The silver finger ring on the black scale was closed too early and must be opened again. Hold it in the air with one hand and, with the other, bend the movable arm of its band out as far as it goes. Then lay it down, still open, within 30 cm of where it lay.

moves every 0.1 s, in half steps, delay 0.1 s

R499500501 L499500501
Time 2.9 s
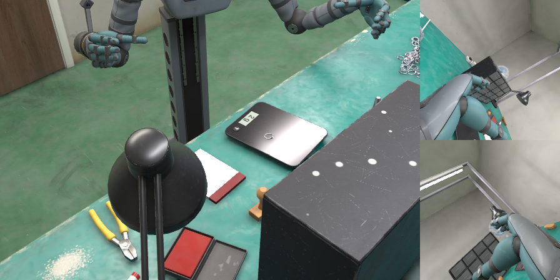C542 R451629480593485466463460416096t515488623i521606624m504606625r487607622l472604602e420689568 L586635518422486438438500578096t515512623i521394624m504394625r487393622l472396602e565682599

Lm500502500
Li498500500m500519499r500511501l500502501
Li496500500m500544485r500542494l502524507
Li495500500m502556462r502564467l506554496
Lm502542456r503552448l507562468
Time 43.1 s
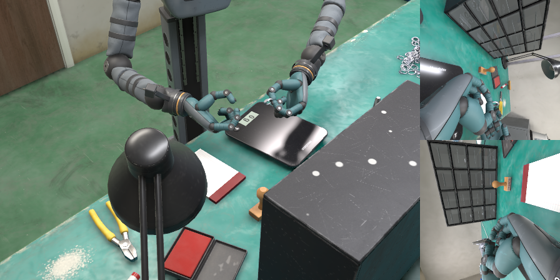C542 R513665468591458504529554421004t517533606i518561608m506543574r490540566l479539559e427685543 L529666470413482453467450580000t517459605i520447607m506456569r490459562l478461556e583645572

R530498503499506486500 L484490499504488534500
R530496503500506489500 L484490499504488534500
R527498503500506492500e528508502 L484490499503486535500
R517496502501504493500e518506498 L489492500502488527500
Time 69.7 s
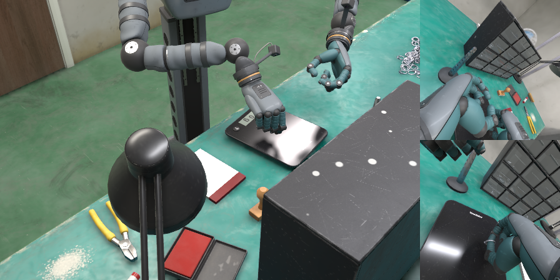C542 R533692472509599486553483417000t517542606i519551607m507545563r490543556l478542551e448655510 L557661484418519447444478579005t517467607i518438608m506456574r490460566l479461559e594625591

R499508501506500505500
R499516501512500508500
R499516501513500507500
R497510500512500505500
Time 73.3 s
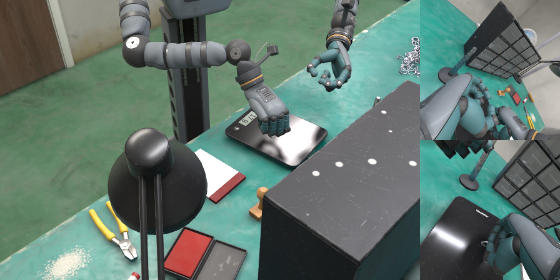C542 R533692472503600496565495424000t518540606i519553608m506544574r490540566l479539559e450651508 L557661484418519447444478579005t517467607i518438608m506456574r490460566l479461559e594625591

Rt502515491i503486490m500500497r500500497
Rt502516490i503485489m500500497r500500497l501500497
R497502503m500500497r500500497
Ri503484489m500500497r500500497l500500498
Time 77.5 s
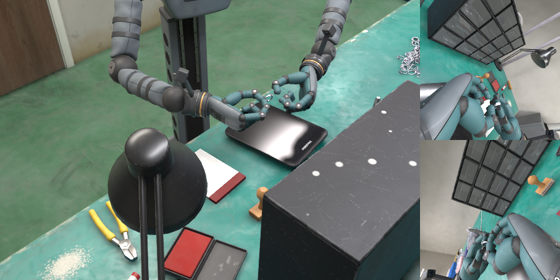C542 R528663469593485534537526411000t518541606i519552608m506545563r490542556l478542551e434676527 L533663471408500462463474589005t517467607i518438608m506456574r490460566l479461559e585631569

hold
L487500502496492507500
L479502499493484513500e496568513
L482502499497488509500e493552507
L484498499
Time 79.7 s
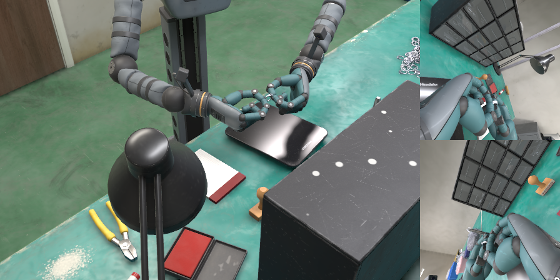C542 R528663469593485534537526411000t518541606i519552608m506545563r490542556l478542551e434676527 L529663469411493455458473587000t518461606i519449607m506456571r490460563l479461557e584642571

Lm500500497r500499498
hold
Rt502515490i503484487r500501500
hold
hold
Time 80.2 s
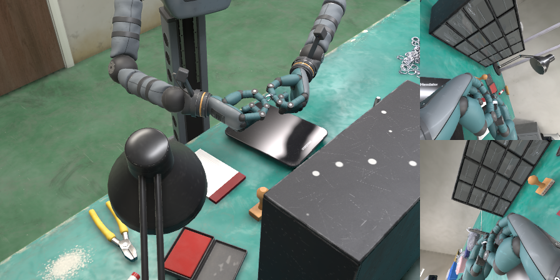C542 R528663469593485534537526411000t518541606i519552608m506545563r490542556l478542551e434676527 L529663469411493455458473587000t518461606i519449608m506456568r490459561l479460555e584642571

L496500504
hold
L494498503
hold
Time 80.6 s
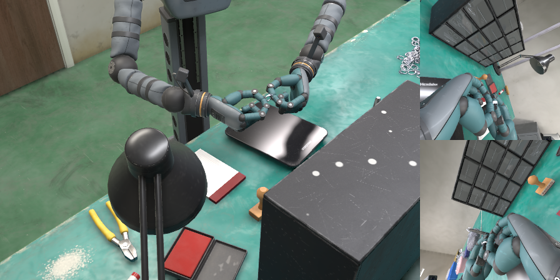C542 R528663469593485534537526411000t518541606i519552608m506545563r490543556l478542550e434676527 L529663469411493455458473587000t518461606i519449608m506456568r490459561l479460555e584642572

hold
L496500504
R500496503501502496500 L496496504497500506500m500500501
R502492504505504491500 L496492504495496512500
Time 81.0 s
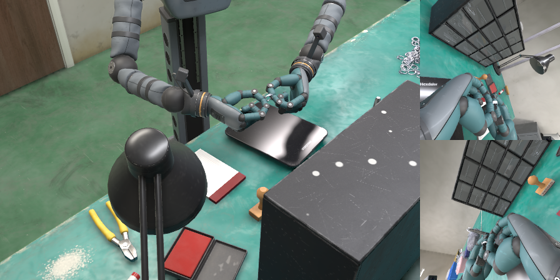C542 R528663469593485534537526411000t518541606i520552608m506545563r490543556l478542550e434676527 L529663469411493455458473587000t518461606i519449607m506456568r490459561l479460555e584642572

R502488504508504486500 L496490504492494514500i501504498r500500501l500500501
R502488504508504486500 L494488503489494517500t500496498
R501490501505504488500 L496490502492496514500t500495498i501505497
R500494503503502494500 Li501506497r500500499
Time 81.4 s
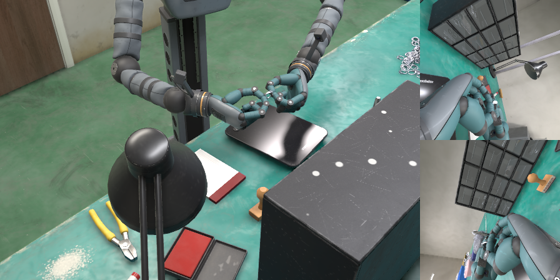C542 R528661469592475530537527411000t518541606i520552608m506545563r490543556l478542550e435679530 L529660470414481453458474587000t518461606i519449608m506456569r490459562l478460556e583647573

R500498503 Lt500494497i501506496l501500499
hold
Lt501493496i502507495m500500499
Lt501492496i502508495m500500498r500499499
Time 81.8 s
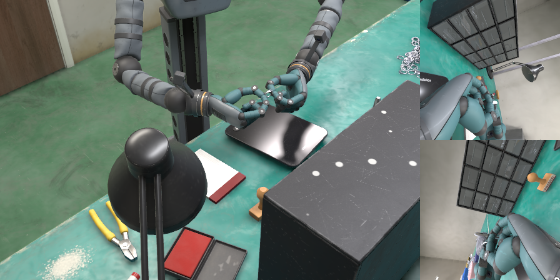C542 R528660469592473529536527411000t518540606i520552608m506545563r490543556l478542550e436679530 L529660469415478452458474587000t518461606i519449608m506456569r490459561l479460555e582648573

L494500503m500500497r500499498l500499498
L494502503m500500497r500499497
L494504503t501494497i502507496m500500497l500499498
Lt500495498i501506497r499499497l500499498
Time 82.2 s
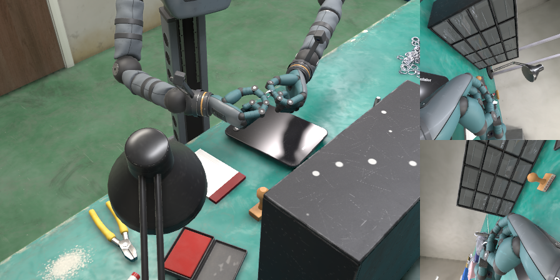C542 R528660469592473529536527411000t518540606i520552608m506545563r490543556l478542550e436679530 L529660470415478452458474587000t518461606i519449608m506456566r490458559l479459553e582648573

L494502503i500505497m500499498
Lt499496498m500499498l500499498
Li500504497l500500499
Lt501497499
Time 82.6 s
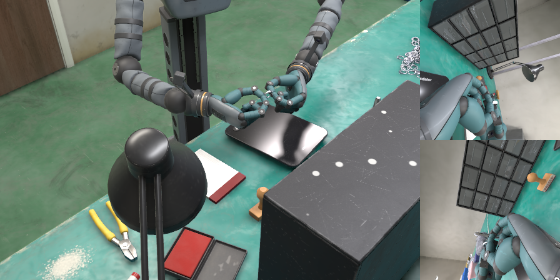C542 R528660469592473529536527411000t517540606i520552608m506545563r490543556l478542550e436679530 L529661470415478452458474587000t517461606i519449608m506455563r490458556l478458551e582648573

Lt500498500i500502499m500500501
Lt500500501i500500501m500500501
Lt500501500i500499500
Lt500502500i500498500
Lt500503500i500497500
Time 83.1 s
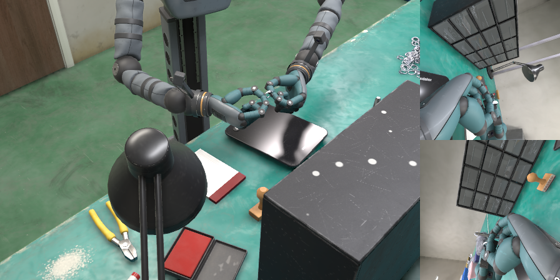C542 R528660469592473529536527411000t517540606i520552608m506545563r490543556l478542550e436679530 L529661470415478452458474587000t517461606i519448608m506455564r490458556l478458551e582648573

Lt500504500i500497500
Lt500505500i499492500m500501504r500500503l501502502
Lt500503500m500500506r500501503l501502505
Li499496500m500500506r501503504l500501504
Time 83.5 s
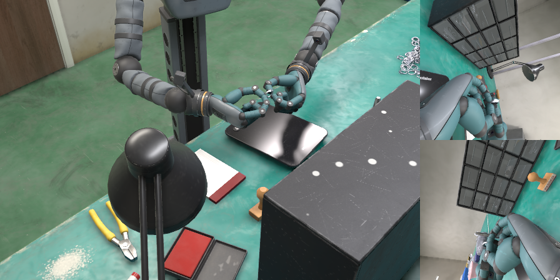C542 R528660469592473529537527411000t517540606i520552608m506545563r490543556l478542550e436679530 L528661470415478453458474587001t517465606i519444608m506455565r490458557l478459551e582648573

Lm500500506r500501505l500501503
Lm500500502r500501505l500500502
Lm500500502r500500504
L497498503492494503500m500500502l501500502
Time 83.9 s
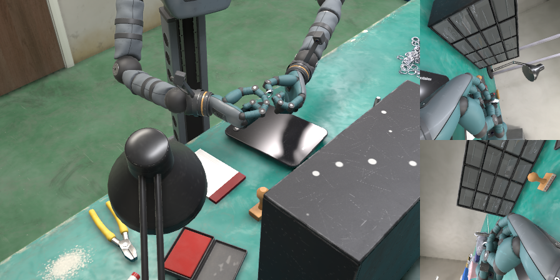C542 R528660469592473529537527411000t517540606i520552608m506545563r490543556l478542550e436679530 L528661470415478453458474587004t517467606i518439608m507456572r490460563l478461556e582648573

L494500503481484509500r500500502
L496502502481482509500l500500502
Ll500500502
hold
